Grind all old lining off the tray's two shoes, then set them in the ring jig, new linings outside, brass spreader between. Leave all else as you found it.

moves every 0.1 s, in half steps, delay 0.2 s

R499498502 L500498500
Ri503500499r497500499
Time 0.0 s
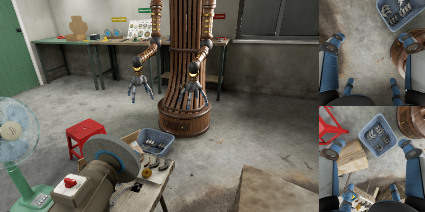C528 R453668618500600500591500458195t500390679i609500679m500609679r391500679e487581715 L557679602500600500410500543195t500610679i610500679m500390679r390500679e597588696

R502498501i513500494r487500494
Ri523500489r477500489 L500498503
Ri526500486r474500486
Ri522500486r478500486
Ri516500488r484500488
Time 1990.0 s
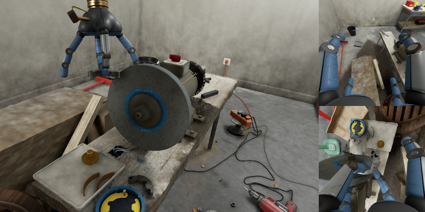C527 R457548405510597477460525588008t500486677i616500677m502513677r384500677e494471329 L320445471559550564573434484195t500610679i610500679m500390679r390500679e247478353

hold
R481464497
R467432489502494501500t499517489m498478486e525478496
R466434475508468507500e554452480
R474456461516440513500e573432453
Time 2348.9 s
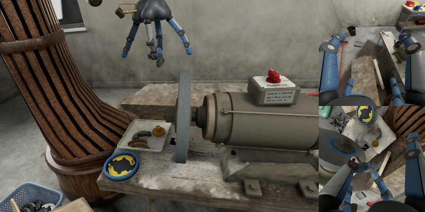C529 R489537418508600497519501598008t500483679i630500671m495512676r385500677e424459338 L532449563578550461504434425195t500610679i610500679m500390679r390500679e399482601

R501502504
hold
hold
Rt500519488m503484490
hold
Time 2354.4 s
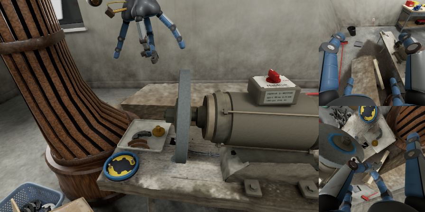C529 R487536418510600499515500599009t500484678i630500671m495512677r385500677e422457336 L532449563578550461505434425195t500610679i610500679m500390679r390500679e399482601

hold
hold
hold
hold
hold
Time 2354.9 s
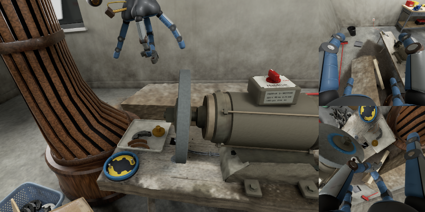C529 R487536418510600499515500599009t500484678i630500671m495512677r385500677e422457336 L532449563578550461505434425195t500610679i610500679m500390679r390500679e399482601

hold
hold
hold
hold
hold
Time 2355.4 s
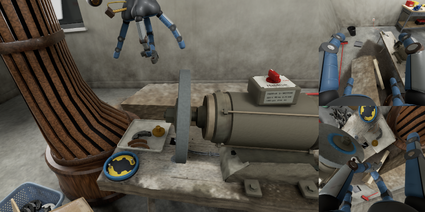C529 R487536418510600499515500599009t500484678i630500671m495512677r385500677e422457336 L532449563578550461505434425195t500610679i610500679m500390679r390500679e399482601

hold
hold
hold
hold
hold
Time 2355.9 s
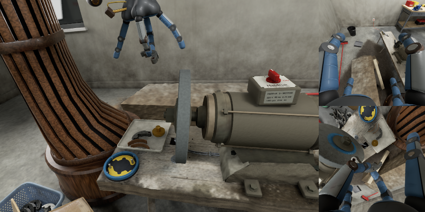C529 R487536418510600499515500599009t500484678i630500671m495512677r385500677e422457336 L532449563578550461505434425195t500610679i610500679m500390679r390500679e399482601

hold
hold
hold
hold
hold
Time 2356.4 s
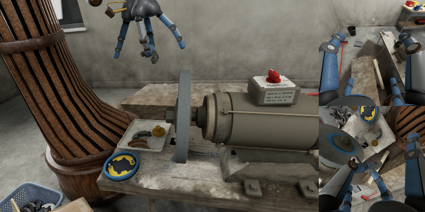C529 R487536418510600499515500599009t500484678i630500671m495512677r385500677e422457336 L532449563578550461505434425195t500610679i610500679m500390679r390500679e399482601

hold
hold
hold
hold
hold
